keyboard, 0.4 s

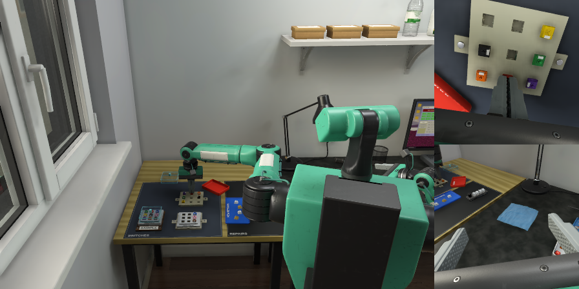R 591 678 1192, -58 31 75, 74 -17 65, 110. L -133 893 1429, 0 100 0, -100 0 -1, 2. Base. Camera 924, -1 42 91, 100 1 0

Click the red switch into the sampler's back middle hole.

L> r18 s1 z2
